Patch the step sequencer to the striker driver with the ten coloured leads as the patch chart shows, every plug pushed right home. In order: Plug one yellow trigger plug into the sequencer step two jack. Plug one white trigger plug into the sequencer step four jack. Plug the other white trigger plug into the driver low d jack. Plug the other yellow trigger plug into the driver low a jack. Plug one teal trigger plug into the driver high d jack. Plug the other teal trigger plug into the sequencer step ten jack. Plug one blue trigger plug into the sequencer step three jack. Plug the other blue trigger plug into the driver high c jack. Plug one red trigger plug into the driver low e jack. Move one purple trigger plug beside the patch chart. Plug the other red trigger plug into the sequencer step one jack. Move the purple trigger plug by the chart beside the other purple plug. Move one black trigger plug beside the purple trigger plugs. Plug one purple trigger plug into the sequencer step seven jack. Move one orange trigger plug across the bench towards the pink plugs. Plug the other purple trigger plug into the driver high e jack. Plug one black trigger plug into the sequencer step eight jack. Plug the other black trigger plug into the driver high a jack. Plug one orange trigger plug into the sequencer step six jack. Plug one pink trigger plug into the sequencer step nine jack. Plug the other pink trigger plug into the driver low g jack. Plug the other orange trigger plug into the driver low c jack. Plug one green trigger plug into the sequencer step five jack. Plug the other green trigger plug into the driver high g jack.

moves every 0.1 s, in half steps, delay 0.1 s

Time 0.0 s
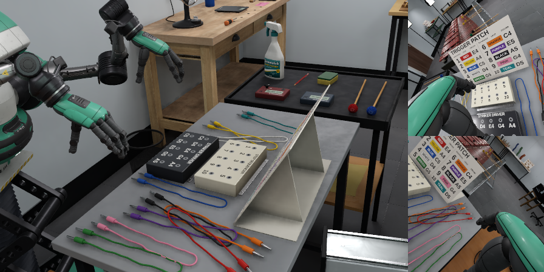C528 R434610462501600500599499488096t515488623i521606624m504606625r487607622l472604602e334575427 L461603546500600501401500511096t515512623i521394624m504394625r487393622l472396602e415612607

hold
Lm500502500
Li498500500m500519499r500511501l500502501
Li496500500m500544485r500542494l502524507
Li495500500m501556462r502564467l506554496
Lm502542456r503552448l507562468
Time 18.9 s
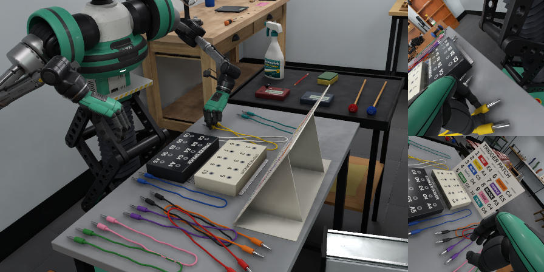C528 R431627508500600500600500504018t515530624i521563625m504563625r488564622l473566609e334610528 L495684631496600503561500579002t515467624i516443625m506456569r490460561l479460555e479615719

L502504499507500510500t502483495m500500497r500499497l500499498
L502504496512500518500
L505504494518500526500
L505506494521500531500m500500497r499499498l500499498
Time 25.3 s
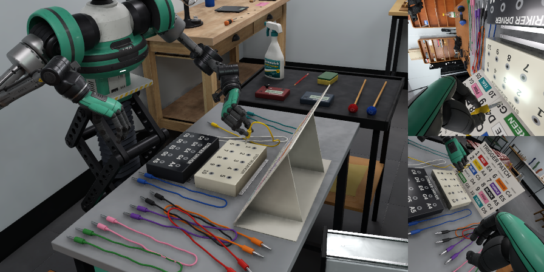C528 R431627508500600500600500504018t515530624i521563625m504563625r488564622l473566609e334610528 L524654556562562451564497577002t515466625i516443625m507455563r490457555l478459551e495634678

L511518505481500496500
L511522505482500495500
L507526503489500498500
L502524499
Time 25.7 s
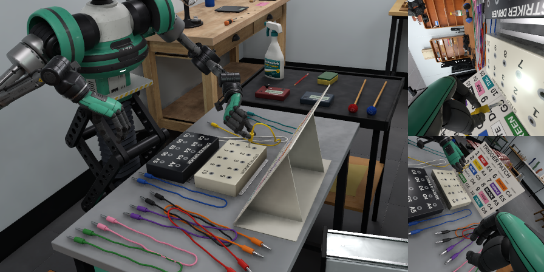C528 R431627508500600500600500504018t515530624i521563625m504563625r488564622l473566609e334610528 L525658557563555445564504577002t515466625i516443625m507455563r490457555l478459551e493634681

L499516498
hold
hold
hold
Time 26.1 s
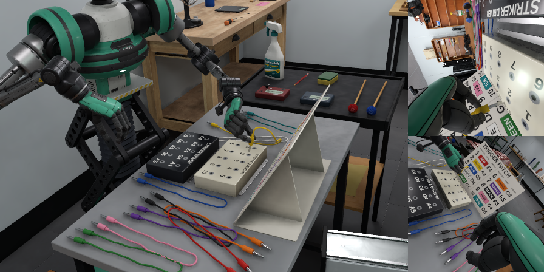C528 R431627508500600500600500504018t515530624i521563625m504563625r488564622l473566609e334610528 L525661556563555444564505577002t515466625i516443625m507455563r490457555l478459551e492635682

hold
L502506499
L502514499503500501500
L502516499
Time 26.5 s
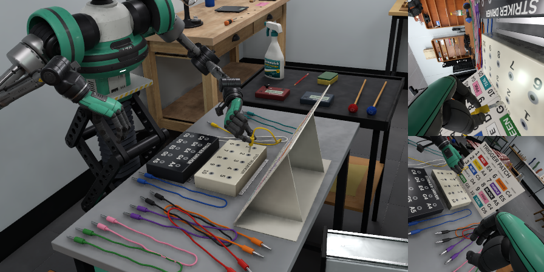C528 R431627508500600500600500504018t515530624i521563625m504563625r488564622l473566609e334610528 L525662556563555445564505577002t515466625i516443625m507455563r490457555l478459551e492635682

L500512500
L500508500
L500508500
hold
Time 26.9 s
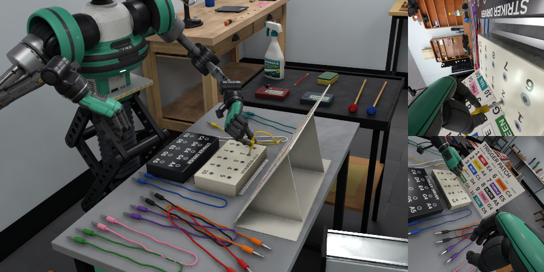C528 R431627508500600500600500504018t515530624i521563625m504563625r488564622l473566609e334610528 L526664556563555445564504577002t515466625i516443625m507455563r490457555l478459551e492635681

hold
hold
hold
L497502502
L495504506
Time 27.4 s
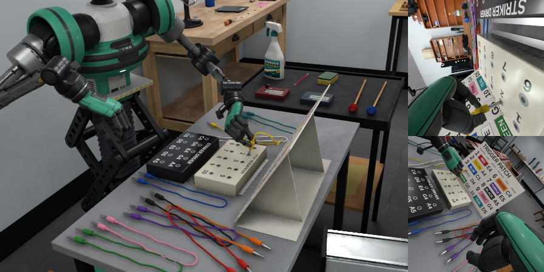C528 R431627508500600500600500504018t515530624i521563625m504563625r488564622l473566609e334610528 L526665556563555445564504577002t515466625i516443625m507455563r490457555l478459551e492635681

L490504510t503484495
L490504510
L491506508
L493510505
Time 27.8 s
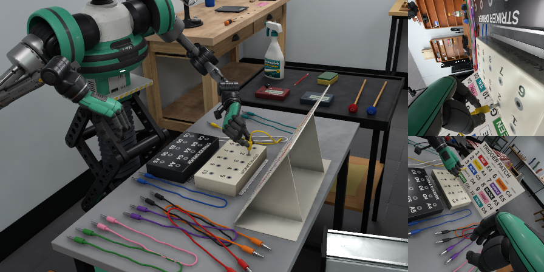C528 R431627508500600500600500504018t515530624i521563625m504563625r488564622l473566609e334610528 L524666558563555445564504577002t516466625i516443625m507455563r490457555l478459551e491635683

L497512502
L498514501
L500512500
hold
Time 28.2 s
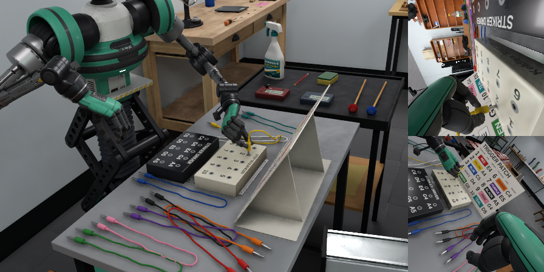C528 R431627508500600500600500504018t515530624i521563625m504563625r488564622l473566609e334610528 L523667558563555445564505577002t515466625i516443625m507455563r490457555l478459551e490635683

hold
hold
hold
hold
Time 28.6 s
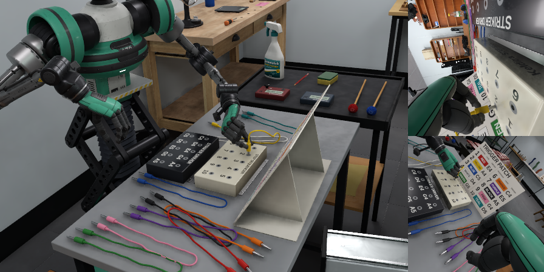C528 R431627508500600500600500504018t515530624i521563625m504563625r488564622l473566609e334610528 L523667558563555445564505577002t515466625i516443625m507455563r490457555l478459551e490635683

hold
hold
hold
hold
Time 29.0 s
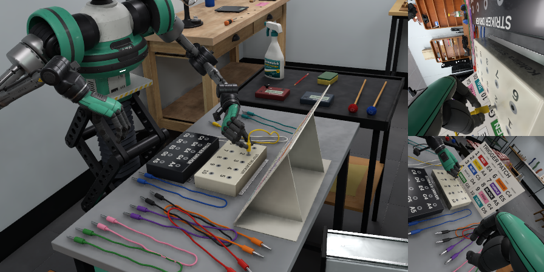C528 R431627508500600500600500504018t515530624i521563625m504563625r488564622l473566609e334610528 L523667558563555445564505577002t515466625i516443625m507455563r490457555l478459551e490635683

hold
hold
hold
hold
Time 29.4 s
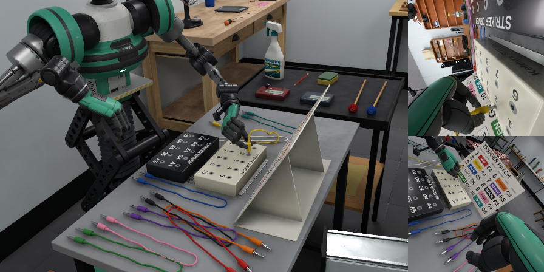C528 R431627508500600500600500504018t515530624i521563625m504563625r488564622l473566609e334610528 L523667558563555445564505577002t515466625i516443625m507455563r490457555l478459551e490635683

hold
L501502502t503490497i502510496
L500500500t501498499i501502499
L500500500t500501500i500499500
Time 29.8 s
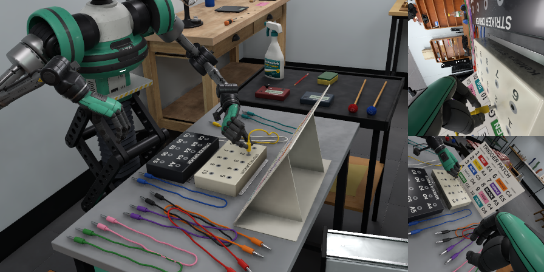C528 R431627508500600500600500504018t515530624i521563625m504563625r488564622l473566609e334610528 L523667558563555445564504577002t515466625i516442625m507455563r490457555l478459551e490635683

Lt500501500i500499500
L501500502504500502500t500502500i500498500e499504496
L503500501509500503500t500502500i500498500
L504498499509500503500t500503500i499497500
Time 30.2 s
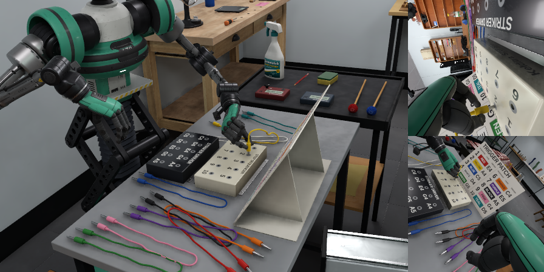C528 R431627508500600500600500504018t515530624i521563625m504563625r488564622l473566609e334610528 L523667559562557446564504577006t515468625i516440626m507455563r490457555l478459551e490636683

L504496499509500503500
L502498499
hold
L500500500t500499500m500500503r500501502l501502502
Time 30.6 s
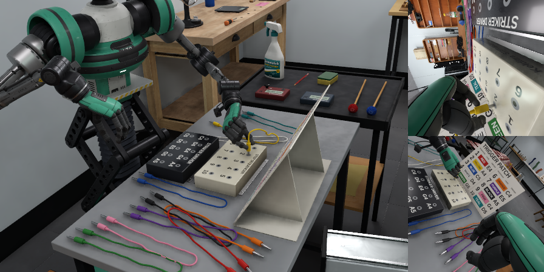C528 R431627508500600500600500504018t515530624i521563625m504563625r488564622l473566609e334611528 L524667558561561449564500577009t515471625i515438626m507455563r490457555l478459551e492636681

Lm500501506r500502506l500502505
Lm500501504r500502504l500501504
Lm500501506r500501507l500499504
Lt500496500i500504500m500501507r500501506l501500505
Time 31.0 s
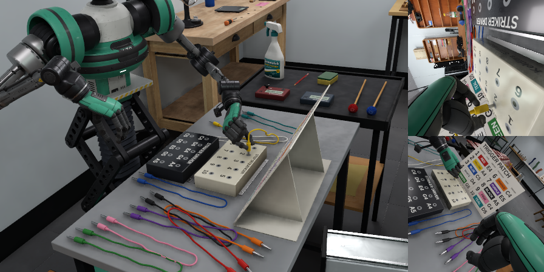C528 R431627508500600500600500504018t515530624i521563625m504563625r488564622l473566609e334611528 L524667558561561449564500577008t515470625i515437626m507456568r490459560l478460555e492636681

Lt500493500i501506500
Li501506500
Lt500494500i500501500
Lt501486495i502515495m500500499r500500499l500500499
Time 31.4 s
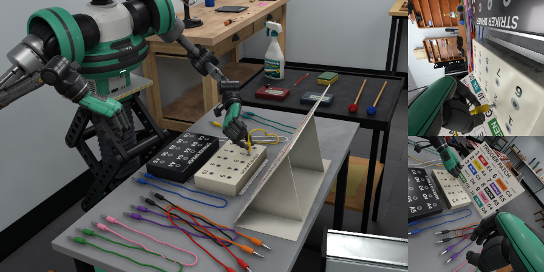C528 R431627508500600500600500504018t515530624i521563625m504563625r488564622l473566609e334611528 L524667558561561449564500577002t515466625i516440626m507457574r490460566l479461559e492636681

Lt503472487i505529486m500500497r500500497l500500497
Lt505463479i508539477
Lm500500497r500500497
Li508538477m500500497r500500497l501499498
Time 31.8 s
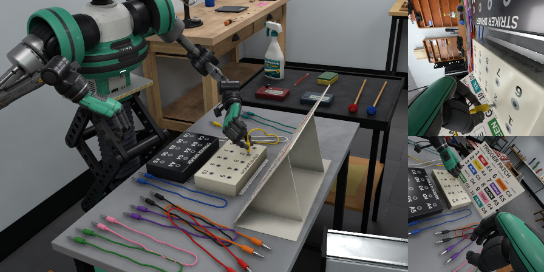C528 R431627508500600500600500504018t515530624i521563625m504563625r488564622l473566609e334611528 L524667558561561449564501577000t515463624i516441626m507457572r490460563l479461557e492636681

Lt505464481m500500497l501499498
Lm500500497r500500497l501499498
Lm500500497r500500497l500500498
L500500500
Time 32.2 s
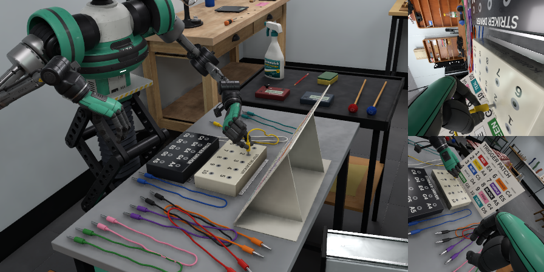C528 R431627508500600500600500504018t515530624i521563625m504563625r488564622l473566609e334611528 L524667558561561449564501577000t515463624i516442626m507457568r490460560l479459554e492636681

L500506500m500500497r500499497l500500498
L500512500
L498518501m500500497l500499498
L500520500
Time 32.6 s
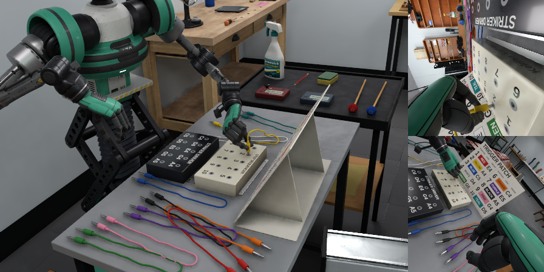C528 R431627508500600500600500504018t515530624i521563625m504563625r488564622l473566609e334611528 L524668558561560449564501577000t515463624i516442626m507456565r490459557l479459552e491636681

L501524502i508538478m500499498r499499499
L499528503
L499532503
L501530502
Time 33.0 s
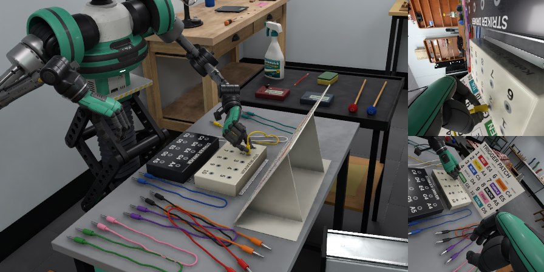C528 R431627508500600500600500504018t515530624i521563625m504563625r488564622l473566609e334611528 L524671558561560448564501577000t513463624i516441626m507455563r490458556l478459551e491636681

hold
hold
hold
hold
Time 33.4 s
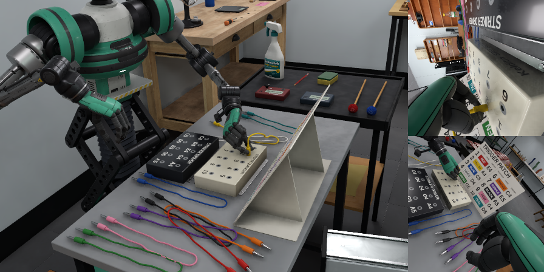C528 R431627508500600500600500504018t515530624i521563625m504563625r488564622l473566609e334611528 L524672558561560448564501577000t513463624i516441626m507455563r490458556l478459551e491636681

L499518503
hold
L499520503
hold
Lt508464481r500499499
L501522502506502501500
hold
L499520503t507464480r500499500
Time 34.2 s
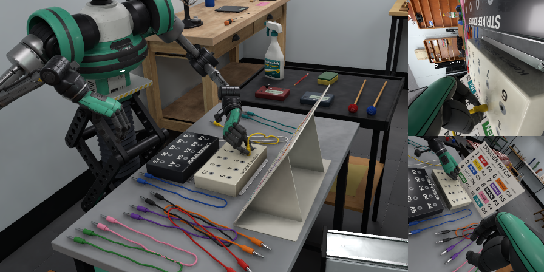C528 R431627508500600500600500504018t515530624i521563625m504563625r488564622l473566609e334611528 L524672558561560448564501577000t513463624i516441626m507455563r490457556l478459551e491636681

hold
Lt505471487i506530485
L498510501t502490497i502511497
L498502501t500501500i500499500r500501500
L500500500t500501500i500499500
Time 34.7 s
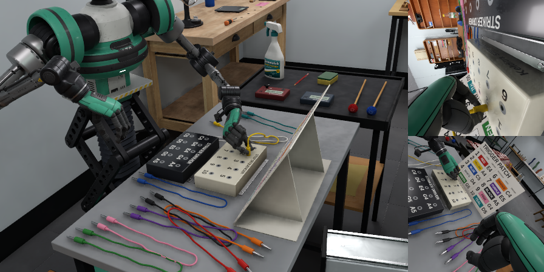C528 R431627508500600500600500504018t515530624i521563625m504563625r488564622l473566609e334611528 L524672558561560448564501577000t513463624i516441626m507455563r490457556l478459551e491636681

L500498500t500501500i500498500
L495492503t501502500
L490482510t501505499i500496499m500500502r500500501l500501501
L481462515t501505500m500502504r500501504l501502503
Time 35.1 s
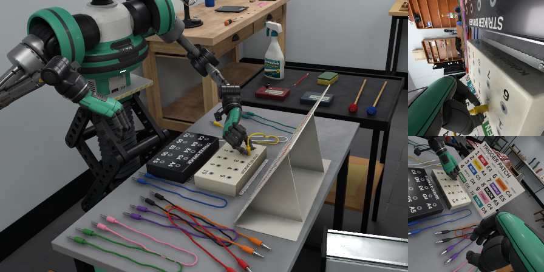C528 R431627508500600500600500504018t515530624i521563625m504563625r488564622l473566609e334611528 L523671558561561449564500577004t513466624i515438626m507455563r490458556l478459551e491636681

L478444520t501503500i499498499m499501507l501502505
L480424521502498503500m499500504r500501507l500501503e498494518
L481414525506494508500i500501500m500500502r500501505l500500502e505492511
L479418541516486520500m500500502r500501505l500500502e511486509
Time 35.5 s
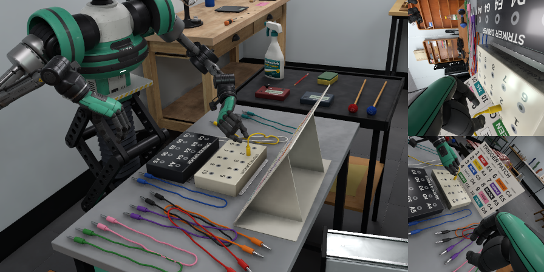C528 R431627508500600500600500504018t515530624i521563625m504563625r488564622l473566609e334611528 L519660562561562450564500577009t514470624i515435625m506457569r490459561l479461555e491634685

L476434560524480532500r500500502
L470462576527476540500t501500500m500500502r500500502
L469490589527476542500m500500502l500500502
L468506595525476544500m500500502
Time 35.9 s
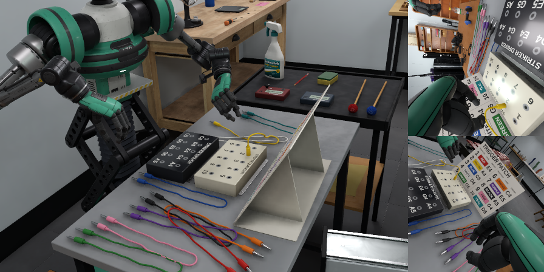C528 R431627508500600500600500504018t515530624i521563625m504563625r488564622l473566609e334610528 L514648574552578467554500584008t514470624i515436625m506457570r490460565l478461557e493631689

L467512597523476545500m500500502
L466514599522476546500m500500502l501500501
L467518597521476544500e474466569
L472534587518478541500m500499502
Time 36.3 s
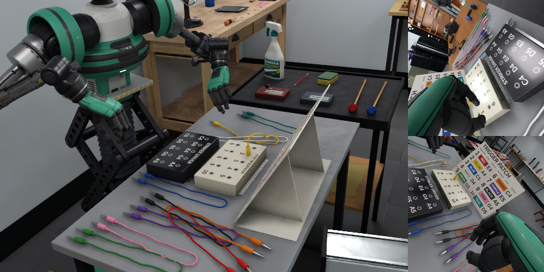C528 R431627508500600500600500504018t515530624i521563625m504563625r488564622l473566609e334610528 L506650595529595488539500592008t515470624i515436625m507457573r490460566l478461559e491624702

L478554574514480539500
L484576557510482532500
L487590545508486526500
L490576531506490520500
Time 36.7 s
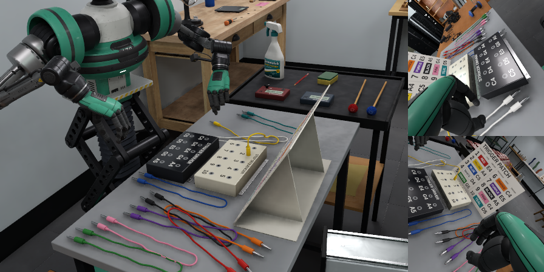C528 R431627508500600500600500504018t515530624i521563625m504563625r488564622l473566609e334611528 L501660611504600500525499597009t515470624i515436625m507456574r490460566l479461559e483620713

L495552521505494514500
L498526511502496506500
hold
hold
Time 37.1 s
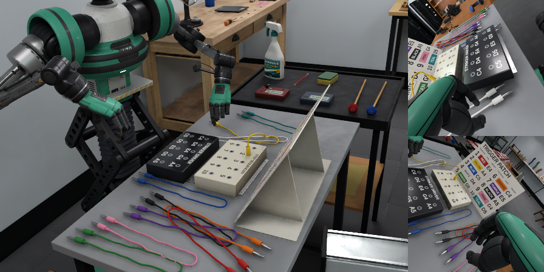C528 R431627508500600500600500504018t515530624i521563625m504563625r488564622l473566609e334611528 L499672616494600502520499598009t515470624i515436625m507456574r490460566l479461559e478621715

hold
L488510496
L474520491499498498500
L465528488
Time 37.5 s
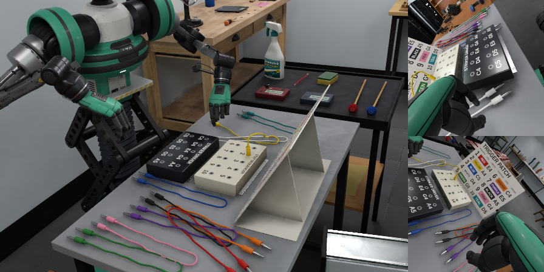C528 R431627508500600500600500504018t515530624i521563625m504563625r488564622l473566609e334611528 L498673616494600503520499598009t515470624i515436625m507456574r490460566l479461559e478621715

L461532485499496498500
L469534490
L482530495
L494526499
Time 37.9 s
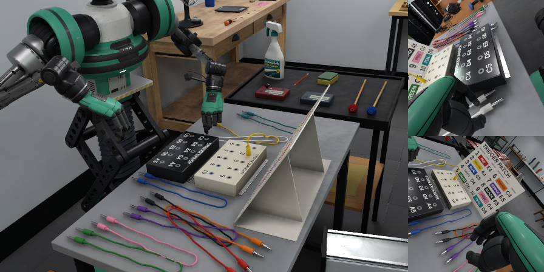C528 R431627508500600500600500504018t515530624i521563625m504563625r488564622l473566609e334611528 L491679613495600502518499598009t515470624i515436625m507456574r490460566l479461559e474625715

L498522501
L501518502
L501512502
L500506500
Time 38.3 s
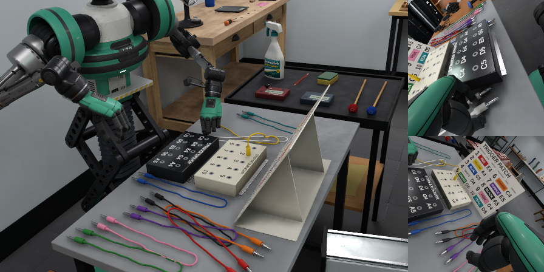C528 R431627508500600500600500504018t515530624i521563625m504563625r488564622l473566609e334611528 L490684613495600502518499598009t515470624i515436625m507456574r490460566l479461559e473626714

hold
L501504502500500500500t500494499i500504499m500500499r500500499l500500499
Lt501489497i501509497m500500497r500500497l500500498
Lt501487496i502512496l500500497
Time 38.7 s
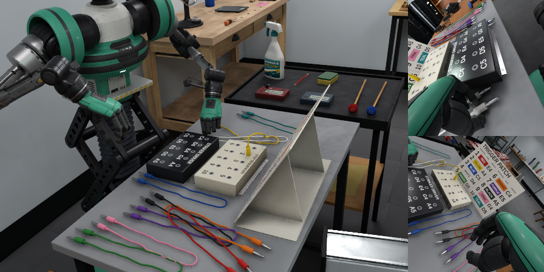C528 R431627508500600500600500504018t515530624i521563625m504563625r488564622l473566609e334611528 L490684613495600501518500598006t515468624i516438625m507456574r490460566l479461559e473626714

Lm500500497r500500497
Lt500495499i500504499m500500497r500500497l501499498
Lt500494499i500505499m500500497r500500497l501499498
Lm500500497r500500497l501499498
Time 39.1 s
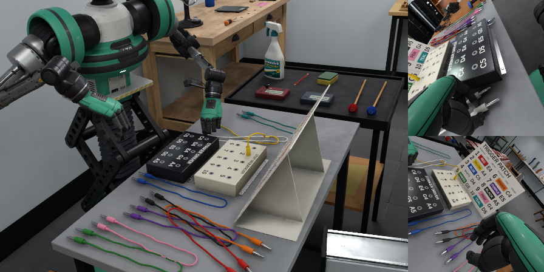C528 R431627508500600500600500504018t515530624i521563625m504563625r488564622l473566609e334611528 L490685613495600501518500598002t516465623i516441624m507456570r490460562l479460556e473626714

Lt501493498i501507498m500500497r500500497l500500498
Lt501491497i502509497m500500497l500500498
Lt501490497m500500497r500499497l500500498
Lt501489497i502510497m500500497l500499498
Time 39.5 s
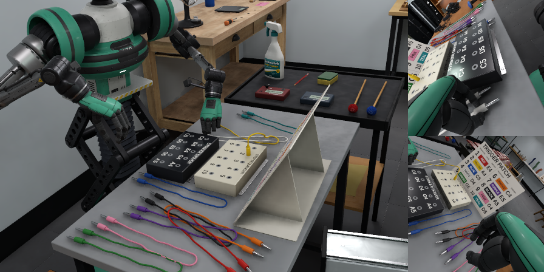C528 R431627508500600500600500504018t515530624i521563625m504563625r488564622l473566609e334611528 L490685613495600501518500598002t516465623i516441624m507456567r490460559l479460553e473626714

Li501510497m500500497
Lm500499498r499499499
hold
L503504501502500511500
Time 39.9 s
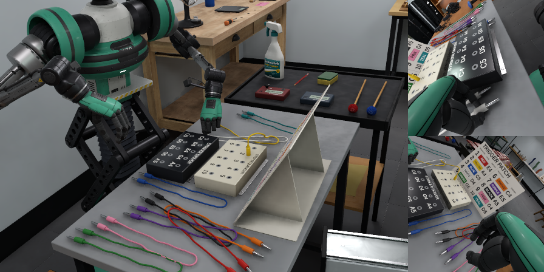C528 R431627508500600500600500504018t515530624i521563625m504563625r488564622l473566609e334611528 L490685613495600501518500598001t516465623i516441624m507456563r490459557l479459551e473626714

L504504499503500522500r500499499l500499499e510512483
L509504499505500533500
L509504499506500537500
L509504499505500540500
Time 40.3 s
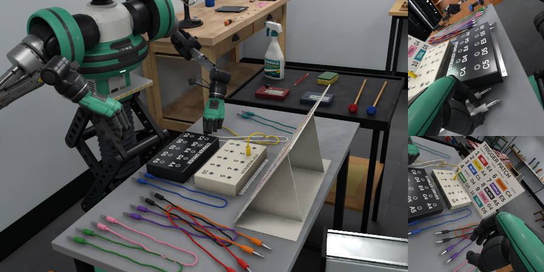C528 R431627508500600500600500504018t515530624i521563625m504563625r488564622l473566609e334611528 L491685613482598504518500598002t515465623i516441624m507455563r490458556l478458551e475628711

L509504499505500540500
L509506499505500540500
L508506497508500540500
L509506499508500540500
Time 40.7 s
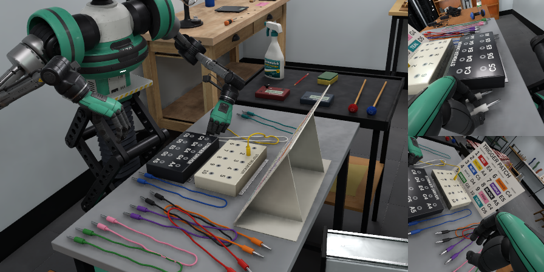C528 R431627508500600500600500504018t515530624i521563625m504563625r488564622l473566609e334611528 L492685613453588508517500598002t516465623i516441624m507455563r490458556l478458550e480632702

L509508499507500539500
L508506497505500535500
L506506498503500529500
L504504499502500518500
